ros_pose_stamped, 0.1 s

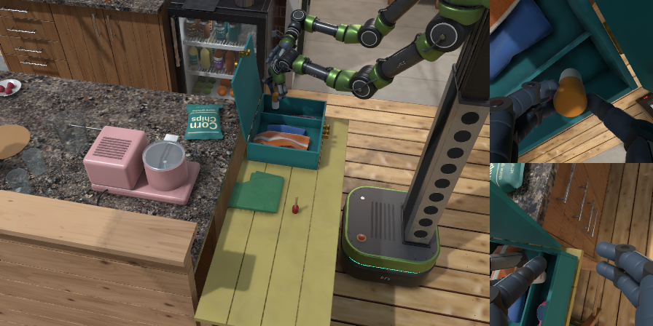R 692 -208 213, 52 45 -73, 28 -89 -35, 52, tips 0 -35 145, 12 34 146, -12 34 146. L 649 -71 140, 0 0 -100, 74 -68 0, 24, tips 0 21 145, 12 -21 146, -12 -19 146. Base. Camera 447 1648 1472, 14 -68 -72, -98 -19 -1
right_pose: {position: {x: 0.6922, y: -0.2078, z: 0.2126}, orientation: {x: -0.927, y: -0.082, z: -0.297, w: 0.215}}
right_gripper: {position: 0.0519}
right_thumb: {thumb_x: 0.0000, thumb_y: -0.0352, thumb_z: 0.1455}
right_index: {index_x: 0.0115, index_y: 0.0339, index_z: 0.1464}
right_middle: {middle_x: -0.0115, middle_y: 0.0337, middle_z: 0.1464}
left_pose: {position: {x: 0.6489, y: -0.0715, z: 0.1404}, orientation: {x: 0.916, y: 0.402, z: -0.001, w: 0.001}}
left_gripper: {position: 0.0241}
left_thumb: {thumb_x: 0.0000, thumb_y: 0.0213, thumb_z: 0.1453}
left_index: {index_x: 0.0115, index_y: -0.0208, index_z: 0.1465}
left_middle: {middle_x: -0.0115, middle_y: -0.0189, middle_z: 0.1460}
base: {forward: 0.0000, left: 0.0000, turn_left: 0.000}

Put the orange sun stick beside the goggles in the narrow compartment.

right_pose: {position: {x: 0.7044, y: -0.1921, z: 0.2390}, orientation: {x: -0.889, y: -0.136, z: -0.357, w: 0.254}}
right_thumb: {thumb_x: 0.0000, thumb_y: -0.0346, thumb_z: 0.1456}
right_index: {index_x: 0.0115, index_y: 0.0336, index_z: 0.1466}
right_middle: {middle_x: -0.0115, middle_y: 0.0334, middle_z: 0.1463}
left_pose: {position: {x: 0.6492, y: -0.0722, z: 0.1284}, orientation: {x: 0.916, y: 0.402, z: -0.001, w: 0.001}}
left_gripper: {position: 0.0090}
left_thumb: {thumb_x: 0.0000, thumb_y: 0.0110, thumb_z: 0.1422}
left_index: {index_x: 0.0115, index_y: -0.0102, index_z: 0.1429}
left_middle: {middle_x: -0.0115, middle_y: -0.0119, middle_z: 0.1440}
base: {forward: 0.0000, left: 0.0001, turn_left: 0.000}
